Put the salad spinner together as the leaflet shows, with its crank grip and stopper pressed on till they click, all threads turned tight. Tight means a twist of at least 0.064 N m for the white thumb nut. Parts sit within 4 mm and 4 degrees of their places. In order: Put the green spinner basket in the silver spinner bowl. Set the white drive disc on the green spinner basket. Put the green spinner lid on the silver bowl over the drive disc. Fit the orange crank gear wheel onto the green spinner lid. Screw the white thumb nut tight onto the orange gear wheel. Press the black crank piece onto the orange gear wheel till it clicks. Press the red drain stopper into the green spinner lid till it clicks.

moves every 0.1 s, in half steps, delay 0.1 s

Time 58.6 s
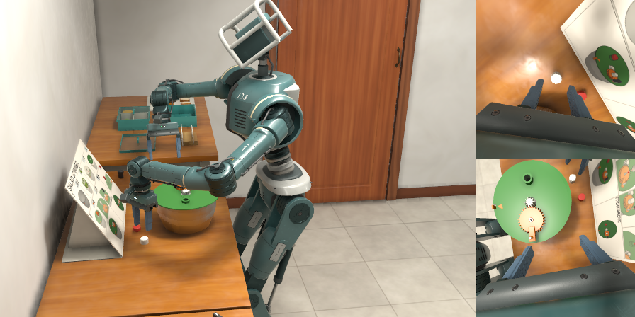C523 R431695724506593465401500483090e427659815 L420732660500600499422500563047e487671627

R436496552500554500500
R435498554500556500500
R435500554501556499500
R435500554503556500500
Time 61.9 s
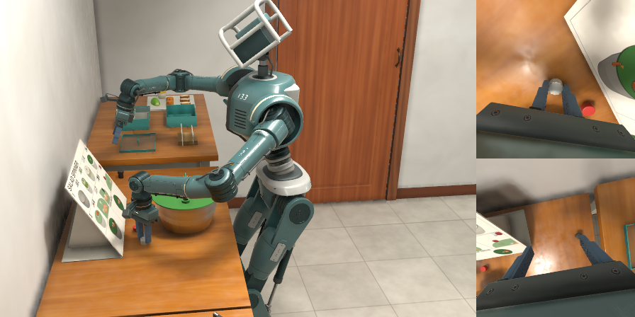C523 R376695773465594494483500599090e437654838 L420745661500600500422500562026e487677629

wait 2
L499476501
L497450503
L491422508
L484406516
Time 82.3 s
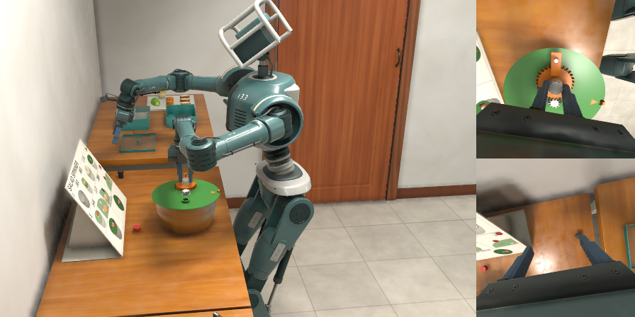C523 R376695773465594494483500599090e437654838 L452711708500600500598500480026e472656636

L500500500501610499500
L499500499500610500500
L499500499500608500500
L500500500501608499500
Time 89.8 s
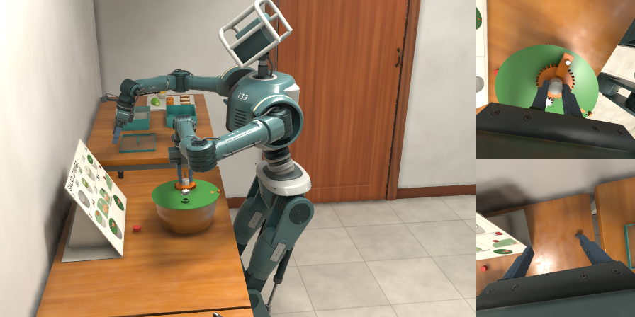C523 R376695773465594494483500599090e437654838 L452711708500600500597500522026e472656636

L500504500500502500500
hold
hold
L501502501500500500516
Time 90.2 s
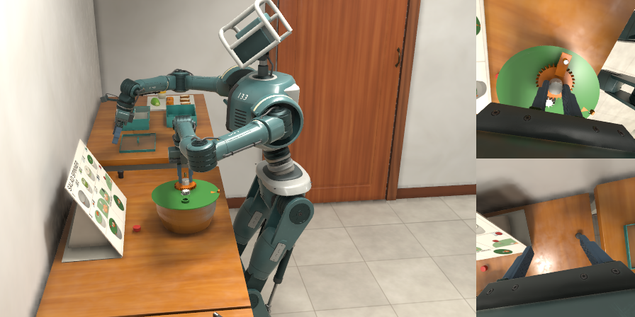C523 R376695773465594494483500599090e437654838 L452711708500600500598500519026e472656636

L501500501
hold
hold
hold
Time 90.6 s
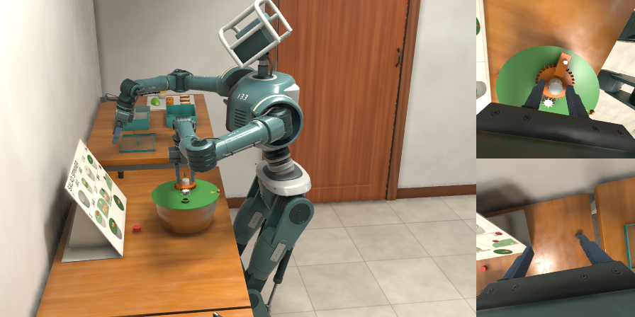C523 R376695773466594494483500599090e437654838 L452711708500600500598500519042e472656636

R501518510500504500496 L497478497501496499500
R504540524500508500484 L493456493503490500500
R507562538500516500500 L480450483506474503500
R508576548500522500482 L468456470508460503500
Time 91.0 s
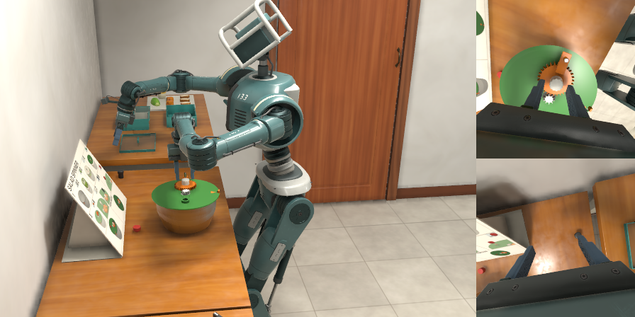C523 R376697775465594494485500599084e438655839 L452708707500600501598499520042e473654635

R510584552500524500500 L458466460510452504500
R510586552500524500485 L453476456510448504500
R507586552500524500500 L452482455510448507500
R503582545501522499495 L451488453508450509500
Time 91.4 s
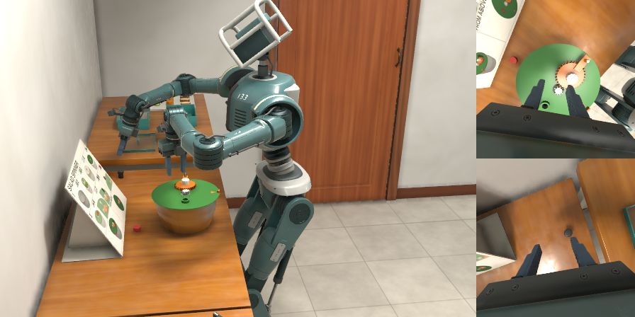C523 R378716786465594501502500600053e443660845 L444699700496600507585500552042e478652629

R500568531501516499500 L449492449508450509500
R496550516500508500500 L448494450508450509500e523494483
R494526506 L448494450507450510500
L449496449504450510500
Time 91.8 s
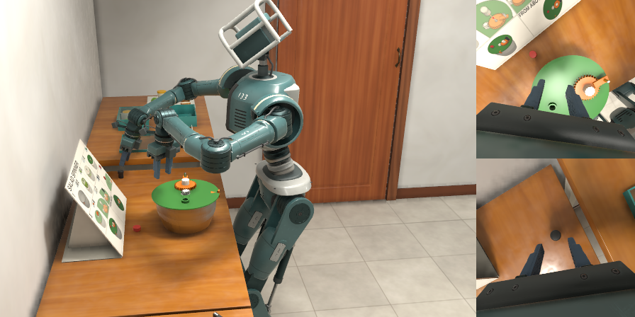C523 R378729793466594505514500599048e445664846 L434697691488599511564499577042e484651624

L449498449503450511500
R500500500 L449494449503450511500
L449494449501450513500
L449494446501450513500
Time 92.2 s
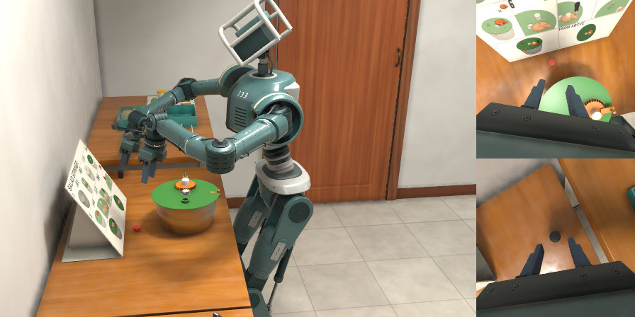C523 R378731793466594505514500599048e445664845 L422696679476597507527500596042e487651622

L449494446500450511500
L452494449500454511500
L456496456499466510500
L466496463497480506500
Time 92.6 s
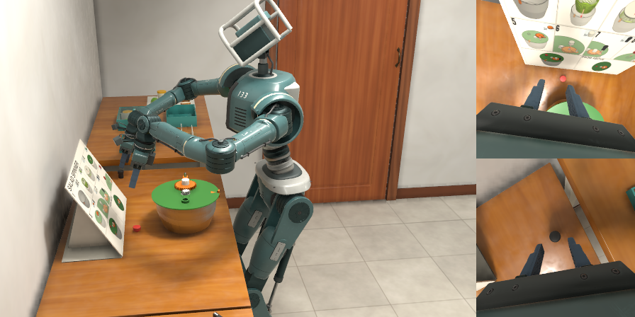C523 R378731793466594505514500599048e445664845 L411695668468595498492500600042e487651622

L482498479499492501500
hold
hold
hold
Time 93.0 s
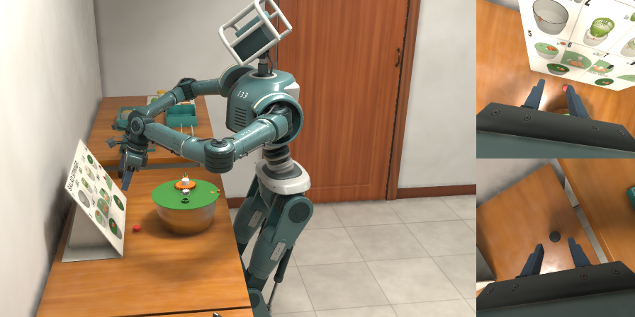C523 R378731793466594505514500599048e445664845 L407694663466594494482500598042e486651623

R490522501
R482546501
R480556503
R482550501
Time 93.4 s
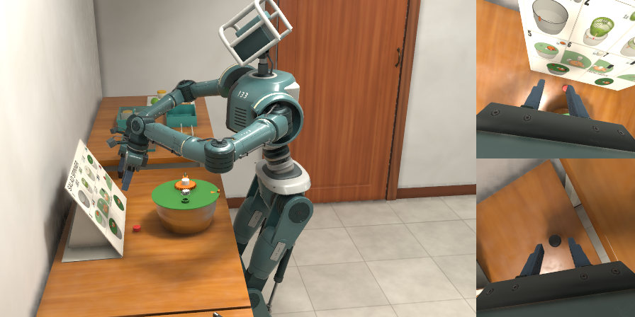C523 R375737793466594505514500599048e444666844 L407695663466594494483500598042e486651623

R490530501
hold
R500500500500500500500
R500500500500500500460
R499500499500500500460
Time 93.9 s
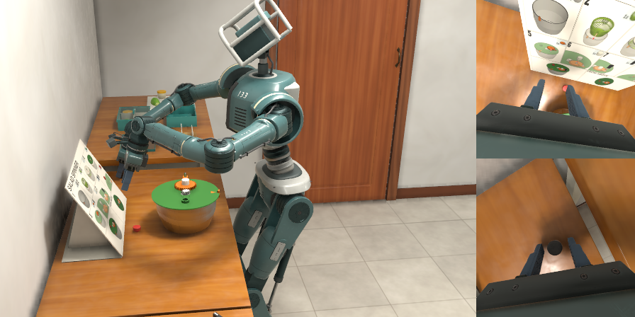C523 R374743794466594505514500599048e444669841 L407694663466594494483500598042e486651623

R499500499500500500460
R500498500500500500462
hold
R500500500
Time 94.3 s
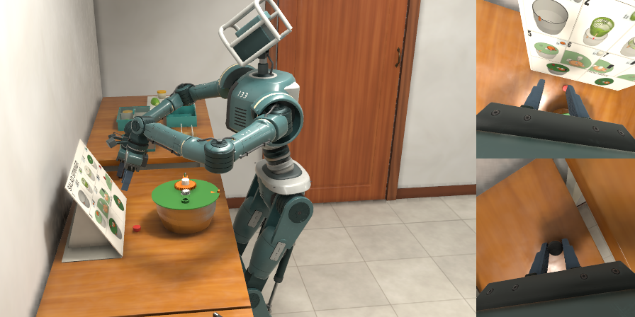C523 R373743794466594505514500599026e443669841 L407695663466594494483500598042e486651623

hold
hold
hold
R504476496500498500500
R513450490500494500500
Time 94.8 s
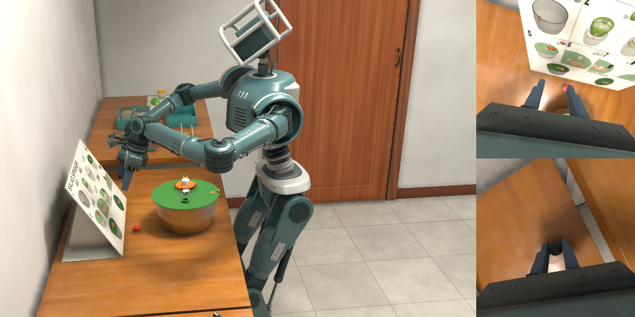C523 R374743794466594505514500599025e443669841 L407695663466594494483500598042e486651623

R533434473500486500500
R554434455499476499500
R568440441499472499500
R576448435500470500500
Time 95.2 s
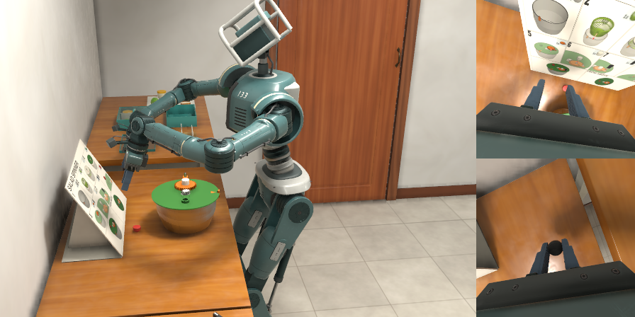C523 R382729787465594500501500600025e445665845 L407695663466594494483500598042e486651623

R581458431500468500500
R581462431500468500500e493488496
R582464429500468497500
R584464431500468497500
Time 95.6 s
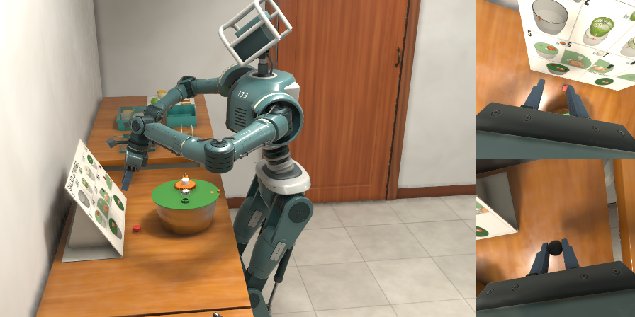C523 R399720772466594493479500598025e445662846 L407695663466594494483500598042e486651623

R584466431499468499500
R582464429500468500500
R582464429500470500500
R582464429500468500500
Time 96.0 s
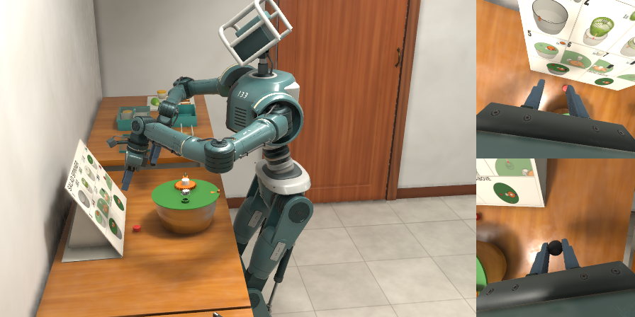C523 R416712757469594485456500590025e441662841 L407694663466594494483500598042e486651623

R584464431499468499500e465494445
R584464431499468499500
R582466432500470500500
R582466432500470500500
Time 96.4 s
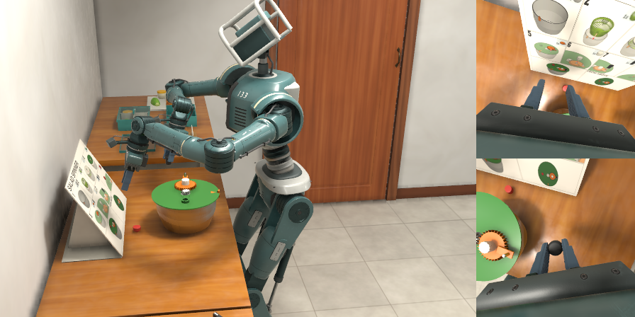C523 R434705742473594478437500577025e434662829 L407694663466594494483500598042e486651623

R582468432500470500500
R578474437500474500500
R562492449499482499500
R541510468
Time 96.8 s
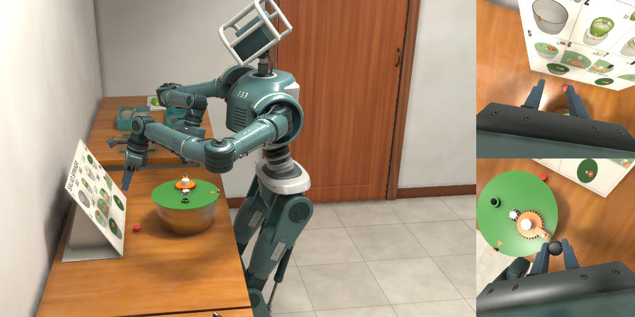C523 R449699730477594474424500565025e427661809 L407695663466594494483500598042e486651623

R518512484
R506506494500500500500
R500500500e499492499
hold
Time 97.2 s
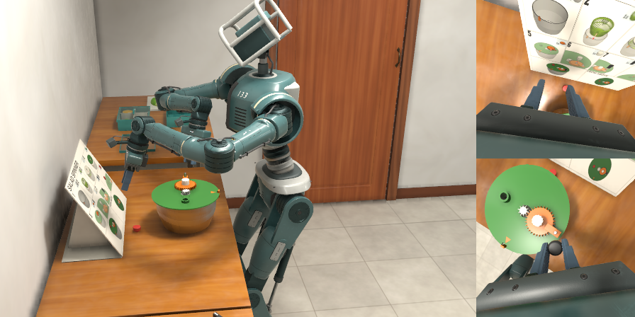C523 R454701725479594473422500562025e426663802 L407695663466594494483500598042e486651623

hold
R489504489
R479510476
R479520473
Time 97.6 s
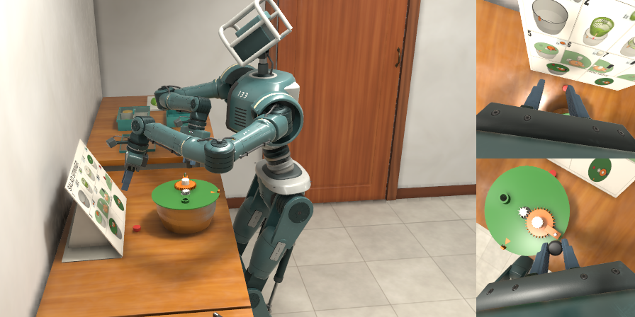C523 R453701724479594473422500562025e426662802 L407694663466594494483500598042e486651623

R484526482
R492526491
R497522497
R500514500
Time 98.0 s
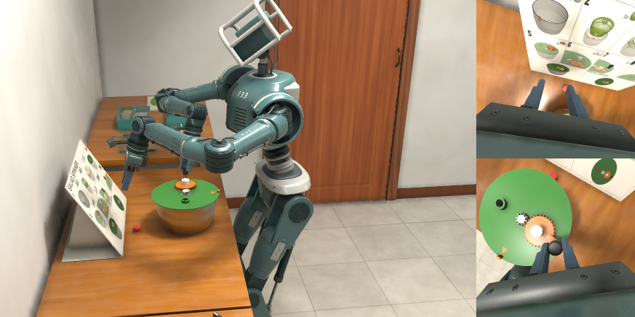C523 R450706720479594473422500562025e426664801 L407695663466594494483500598042e486651623

hold
hold
hold
R500504500
R500508500
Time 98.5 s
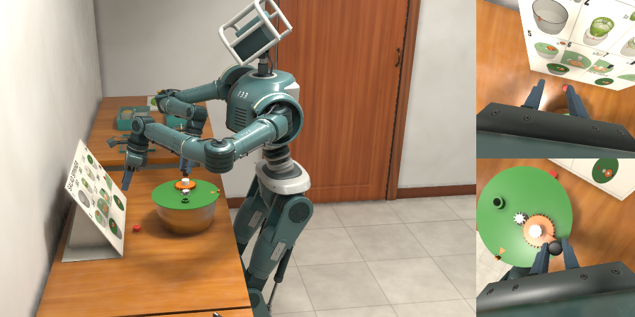C523 R450707720479594473422500562025e427665801 L407694663466594494483500598042e486651623

R500510500
R500510500
R500512500
R500516500
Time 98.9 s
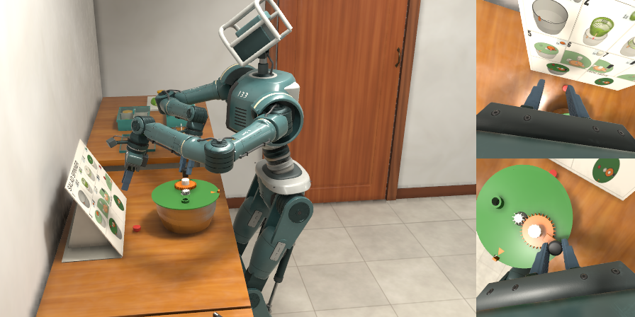C523 R450709720478594472422500562025e427666801 L407694663466594494483500598042e486651623

R500520500
R500522500
R500524500
hold
hold
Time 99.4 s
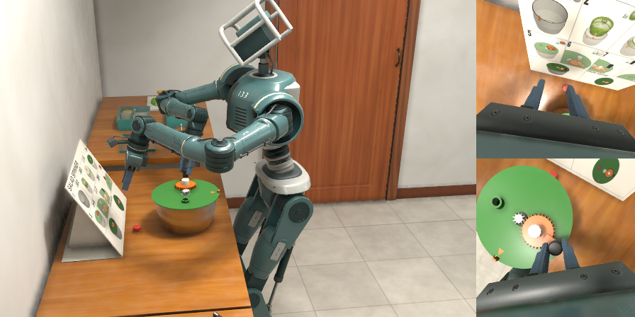C523 R450709720478593471422500562025e427666802 L407694663466594494483500598042e486651623

R500528500
R500532500
R500536500
R500536500
R500538500
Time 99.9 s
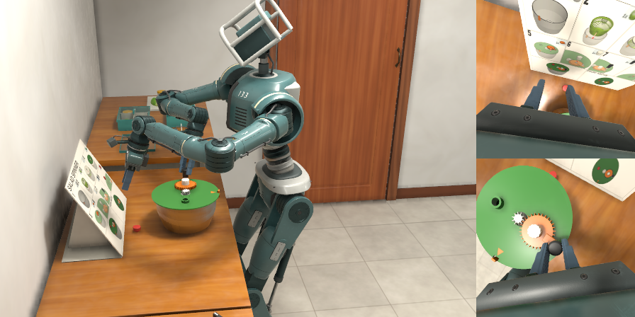C523 R450709720477593471422500562025e427667802 L407694663466594494483500598042e486651623

hold
hold
hold
R501520501
R501512501
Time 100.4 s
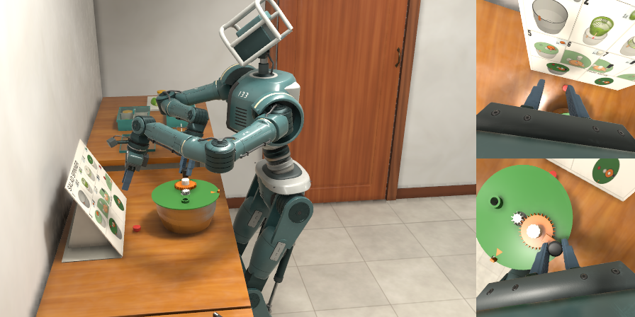C523 R450710720477593471422500562025e427667802 L407694663466594494483500598042e486651623

R501506501
R501502501503500497512
hold
hold
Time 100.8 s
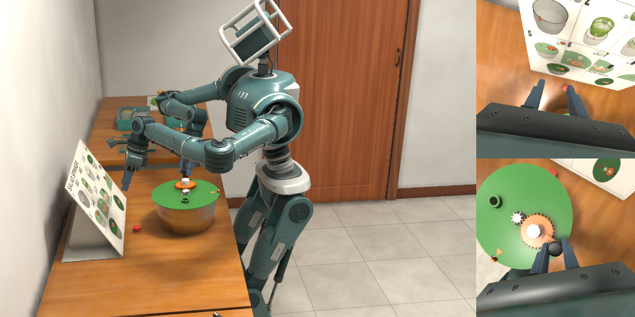C523 R450710720478594472422500562029e427667802 L407694663466594494483500598042e486651623

R500500500
hold
hold
R500478500 L501522510501498496500
R496456504 L504544521501494490503
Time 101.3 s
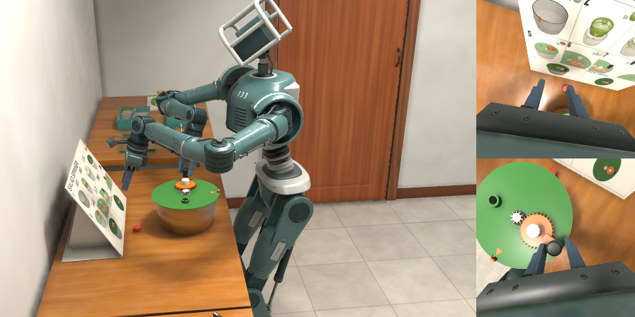C523 R450710720479594473422500562037e427667801 L407694663466594494483500598042e486651623

R476450524501510499500 L507568533503490483500
R453454549503520497500 L508584542506486477500
R436464566503526497500 L510592547507484476500
R431476572503528497500 L513592547506484475500
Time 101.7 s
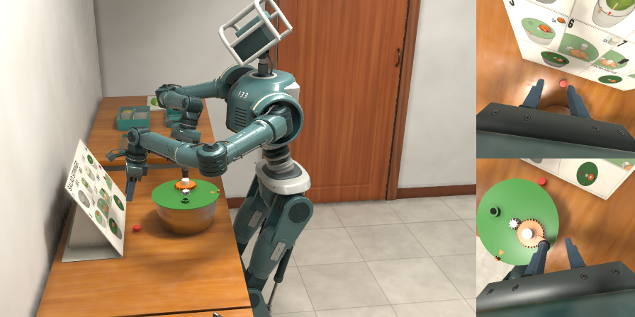C523 R444699727478594476428501569037e426661806 L408710670479598495474499597045e480656628

R431482572503528497500e518478583 L513592544509484475500
R433484569503526497500e521476575 L508588540509486477503
R446488556503520500500 L506574525506490483500
R463492540503512500500 L504554516
